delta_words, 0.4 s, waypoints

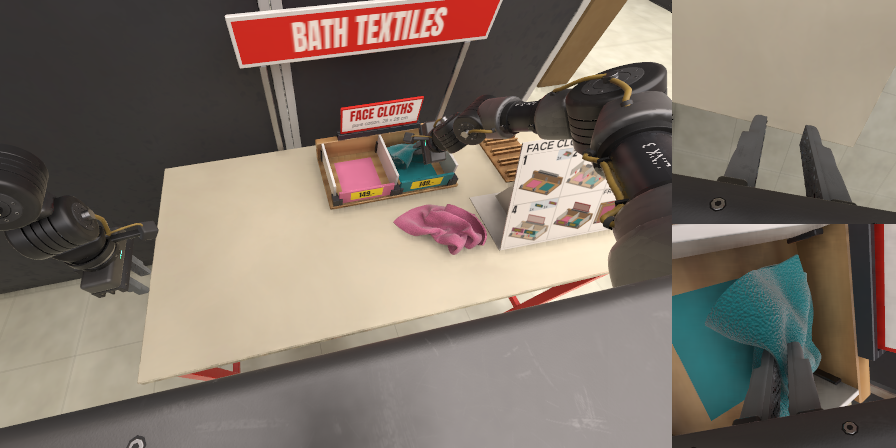R 257 630 671, -14 80 59, -19 -60 78, 8. L -394 547 206, 0 100 0, 27 0 -96, 30. Base. Head -12 58. Camera 719, 0 85 53, 100 0 0

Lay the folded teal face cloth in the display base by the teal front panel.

R right 9 down 40 near 38 tipnear 9 tipright 2 close 3 L right 0 B500500500
